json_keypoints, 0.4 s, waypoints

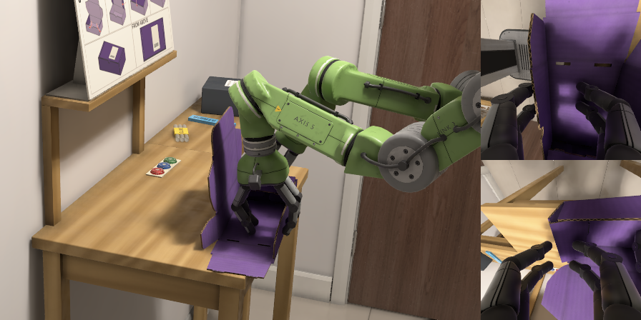R 489 -97 899, 47 -25 -85, 8 97 -24, 30, tips 19 -20 147, 18 26 148, -18 21 147, -18 -21 147. L 453 47 843, -17 -6 -98, 98 3 -17, 49, tips 18 31 146, 18 -34 146, -18 -34 147, -18 33 147. Base. Camera 188 1383 1498, 22 -90 -36, -96 -26 6
{"right": {"points": [433.3, -67.0, 1000.9, 487.2, -121.4, 905.2, 491.5, -72.6, 893.2], "thumb": [18.8, -20.4, 146.8], "index": [18.4, 26.0, 147.9], "middle": [-18.4, 20.9, 147.1], "ring": [-18.4, -20.9, 146.9]}, "left": {"points": [473.4, 54.9, 961.5, 487.2, 48.4, 837.6, 419.3, 46.0, 849.3], "thumb": [18.4, 30.9, 146.0], "index": [18.4, -34.0, 146.4], "middle": [-18.4, -33.9, 146.5], "ring": [-18.4, 33.2, 146.7]}, "base": [0.0, 0.0, 0.000]}

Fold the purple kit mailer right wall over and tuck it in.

{"right": {"points": [464.3, -84.8, 1028.3, 489.9, -123.0, 915.2, 489.7, -79.2, 909.0], "thumb": [18.2, -19.8, 146.9], "index": [18.4, 20.8, 146.7], "middle": [-18.4, 20.6, 147.2], "ring": [-18.4, -20.6, 147.0]}, "left": {"points": [473.9, 57.6, 948.6, 486.5, 49.7, 823.8, 413.8, 47.2, 838.7], "thumb": [18.1, 42.5, 147.8], "index": [18.4, -28.2, 146.5], "middle": [-18.4, -30.9, 146.5], "ring": [-18.4, 33.6, 146.6]}}
